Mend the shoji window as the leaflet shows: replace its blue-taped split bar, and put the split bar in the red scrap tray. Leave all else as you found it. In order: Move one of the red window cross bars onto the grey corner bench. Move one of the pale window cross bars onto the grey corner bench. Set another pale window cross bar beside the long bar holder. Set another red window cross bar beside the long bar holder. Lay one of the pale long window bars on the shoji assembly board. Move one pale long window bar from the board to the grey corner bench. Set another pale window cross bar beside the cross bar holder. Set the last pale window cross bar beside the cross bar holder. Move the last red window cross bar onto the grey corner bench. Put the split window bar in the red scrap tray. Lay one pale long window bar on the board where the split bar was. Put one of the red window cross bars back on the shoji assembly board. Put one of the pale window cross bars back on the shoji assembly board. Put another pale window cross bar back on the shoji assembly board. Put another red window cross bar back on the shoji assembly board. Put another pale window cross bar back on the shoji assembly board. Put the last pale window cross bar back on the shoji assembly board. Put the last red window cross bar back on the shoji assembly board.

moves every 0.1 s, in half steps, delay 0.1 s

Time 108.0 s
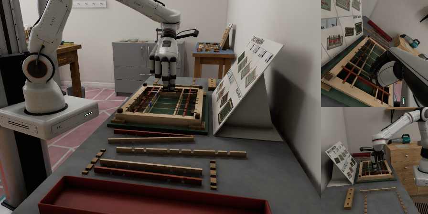C520 R510567491499600496482496402008t521551677i533581678m509581678r486557594l470555585e418467501

hold
R497500501
R497510501
R500520500499500502500
R500520500
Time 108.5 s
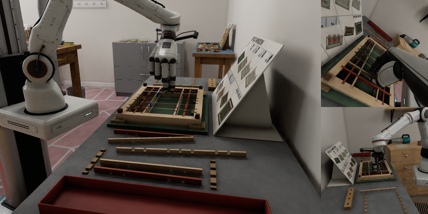C520 R510569491499600495482495402008t521551677i533581678m509581678r486557594l470555585e419467501

R498514499t500503500i500498500m500498500
R497506498t500505500i500496500m500496500
R498504499t500505500m500496500
Rt500501500i500498500m500495500
R498498499t501507498i499498499m500498499r500500499l500500499
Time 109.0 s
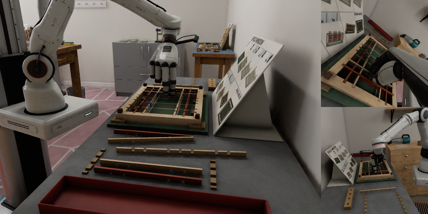C520 R510572491498600495482494402003t521554677i534579678m509579678r486557594l470555585e421468501

R498490499t501513495i499495498m499495497r500500496l500500497
R500486500t502519493i498493497m499493495l501500496
R497486501t502517494r500500496l501501496
R496490499t502517494i498492497m500492496r500500496l501501496
R496486499r500500496l501501496
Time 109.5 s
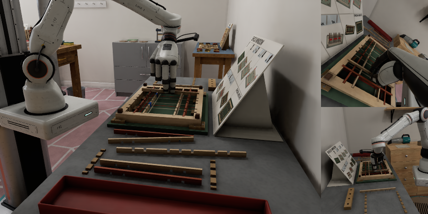C520 R510570491499600495482494402001t521556676i533578678m509578677r486557588l470556579e420468501

R498478499r500501496
R499468497r500501496l500501497
R498466499
R498478499r499501496l500501497
hold
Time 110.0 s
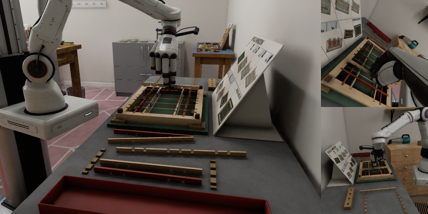C520 R510563491499600495482495402001t521556676i533578678m509578677r486558583l470557575e418467501

hold
Rr500502498l500501499
R499496502
R500490514
R504486532
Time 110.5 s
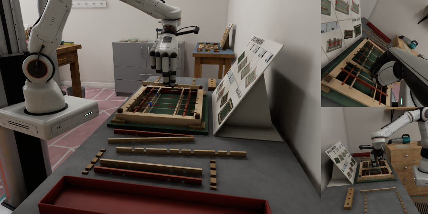C520 R510563491498600495482494402001t521556676i533578678m509578677r486560580l469559573e418467501

R509490557
R514496582501500498500
R516500596503500499500
R517500599
R517502599504500498500
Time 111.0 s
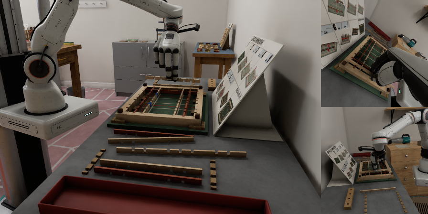C520 R514561511499600495482495402001t521556676i533578678m509578677r486560580l469559573e423470507

R517506599
R515526588
R514550575504500501500
R509566547
R503562517504500498500
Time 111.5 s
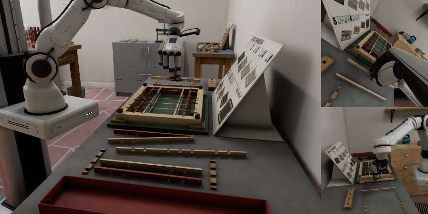C520 R518569535499600496481496402001t521556676i533578678m509578677r486560580l469559573e432480519

R499544502
R498524499t501512496i499494498m499494498r499501499
R498512499t500504499i500498499m500498499r500501500
Rt500499500i500501500m500501500r500499500
Rt500499500i500501500r500499500
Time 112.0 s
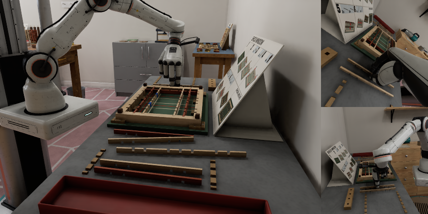C520 R519579536500600497481497402002t521555676i533579678m509579678r486561580l469559573e435483521

Rt500498500i500502500m500502500
Rt500498500i500502500m500502500
Ri500502500
Rt500498500i500501500r500499502l500499502
R498496499
R498488499r500499503l500499502
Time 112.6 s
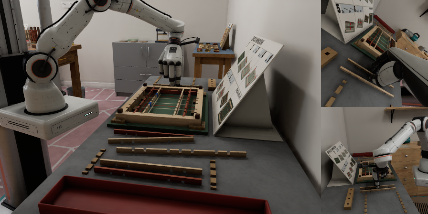C520 R519578536500600497481497402008t521552677i533582678m509582678r486559581l469558574e435483521

R498476499m500501500r500499503l500500504
R498464499t501499500i500501500r500499508l501499505
R495454489t501500500i500499500m500499500r500499510l501498509
R493446468
R487450445499500502500t500501500r500500503l501499504
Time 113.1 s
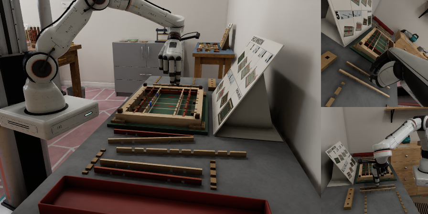C520 R518570535500600498482498402009t521551677i533582678m509582678r486557592l469556582e432480519

R483468423r500500501
R481488409497500501500
R481498401496500502500
R482500407496500502500
R481504411
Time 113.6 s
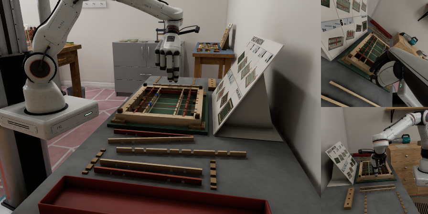C520 R515564515499600497482497402008t521552677i533581678m509581678r486557593l470555585e425472510

R484508425
R489512449
R494512474
R495508489
hold
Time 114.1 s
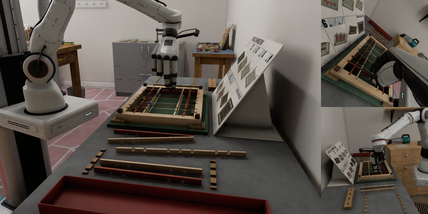C520 R511567498498600496482496402008t521552677i533581678m509581678r486557594l470555585e421469503

hold
R498498499498500499500
hold
hold
R498510499
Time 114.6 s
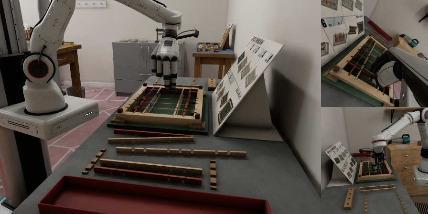C520 R511567498499600495482495402008t521552677i533581678m509581678r486557594l470555585e421469503

R497520501
R497520501
R498514499t500502500i500498500m500497500
R498508499t500505500i500496500m500495500
Ri500496500
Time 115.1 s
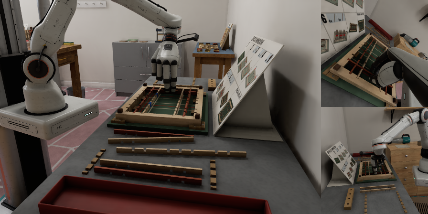C520 R511572498499600495482495402005t522553677i533580678m509579678r486557594l470555585e422470504

Rt499500500i500495500m499500500
Rt500506498i499498499m499497498r500500499l500500499
R500492500t501513496i499495498m499494497r500500496l500500497
R501486498t502518494i498493497m500491496l501501496
R498486499i498492497r500500496l501501496
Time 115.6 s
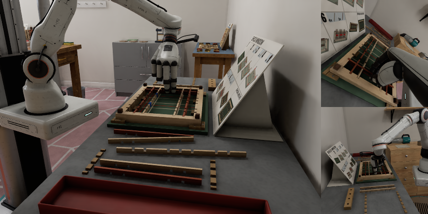C520 R511572498499600495482495402002t521555677i533578678m509578678r486557592l470555583e422470504

R496490499t502517494i498491497m499490496r500500496l501501496
R496486499r500500496
R498478499r500501496l500501497
R498468499r500501496l500501497
R498466499
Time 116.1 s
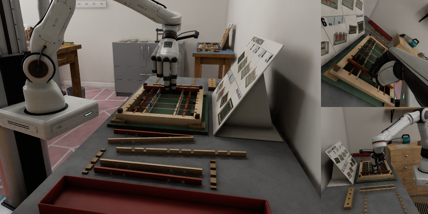C520 R511568498499600495482495402001t521555676i533578678m508577678r486557586l470557577e421469504

R498478499m500492496r499501496l500501497
R498492499
hold
Rt501517494r500502499l500501499
R499498502
R499492512
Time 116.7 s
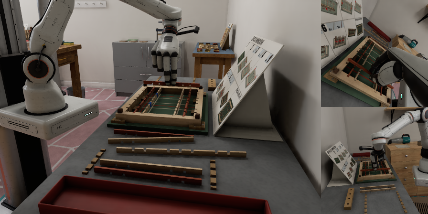C520 R511563498499600495482495402001t522555676i533578678m509577678r486559580l469559573e420468503

R503486527r499502499
R508488552
R512496574
R516504586501500498500
R516512589503500499500
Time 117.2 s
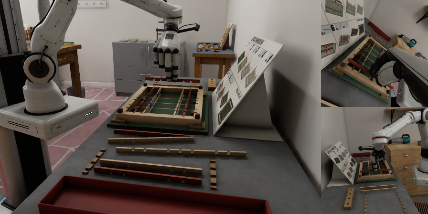C520 R513561509499600495482495402001t522555676i533578678m509577678r485561580l469559573e423471507

R511536578504500501500
R509558560
R504562532504498498500
R501556513
R499540502
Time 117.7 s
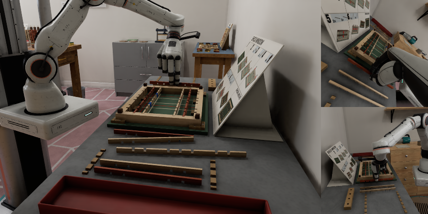C520 R517574527499600496482496402001t522555676i533578678m509577678r485561580l469559573e432479517

R498522499t501513496i499494497m499494497
R498508499t500504499i500498499m500498499
Rt500499500i500501500m500501500
Ri500501500m500501500
R498502499t500498500i499502500m500501500
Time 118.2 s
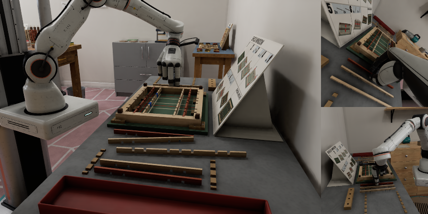C520 R517578527500600497482497402002t521555677i534579678m509578678r485561580l469559573e432479517

Rt500497500i500502500m500502500
Rt500495500i500503500m500503499
Ri500502500m500503499
R497500498t500494501
Rt500494501i500501500m500502500r500500501l500500501
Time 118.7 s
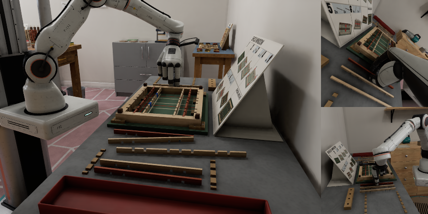C520 R517579527500600497482497402008t521553676i533583678m509582678r485561580l469559573e432479517

R498494499t500493501i500502500m500502500r500500504l500500504
R498484499t500493501r500499506l501497507
R498468499t500498500r501495507l502495506
R498452499t500502500i500499500r500497510l501497508
R493448485500494500500
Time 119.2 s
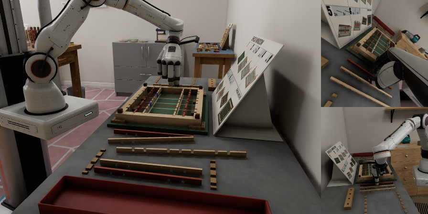C520 R517575527500600497482497402018t521545677i533585678m509585678r486559586l469556579e431479517

R484448467500482500500t500507498i500497499m500498499r500500503l501501502
R479462456500472500500t500503500i500497500m500497500r500500501l501500501
R477478452498466499500t500504499i500498499m500499500l501500500
R479492456498466499500t501508498i499496499m500497499r500501497l500500498
R480496459498466499500t500501500i501500500m500499500r500500501l500500501
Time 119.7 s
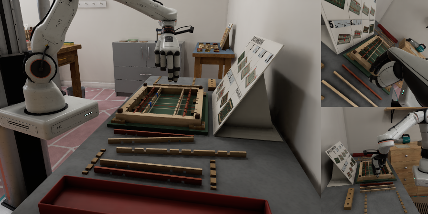C520 R513565518501600497505497400009t522552676i533581677m509583677r486557593l470555584e416467508

R481498460498464499500t500501500i500499500m500499500r500500501l501500500
R483498461497464501500t500506498i500497499m499497499r500500498l501501498
R483496464498466499500t500496501i500502501m500501501r500500501l500500501
R482498466498464499500t500501500i500500501m500499500r499500500l500500501
R482498466498466499500t500504499i499498499m500498499r500501497l500500497
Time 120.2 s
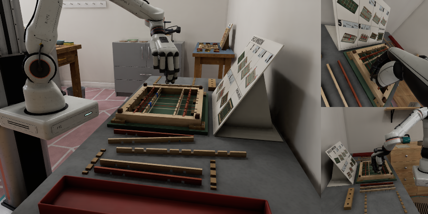C520 R509564508502600497538497407004t522555675i533580678m509581677r486557592l470556584e401461499

R483498464498466499500t499497501i500501500m500501500r500500501l500500501
R484498467498466499500t499495501m500501501
R484498467498464499500t499494502r500500503l500500502
R482498466501464498500t500498501r500500501l501500500
R482498466501466498500
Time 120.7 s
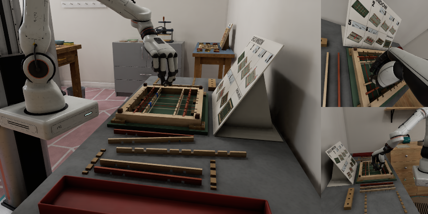C520 R505565499503600497567496426008t521552676i533581678m509581678r486557594l469556584e386458492

R483496464499466497500
R483498461498464499500
R481498460500464500500
R481498460500466500500
R481498460499468497500
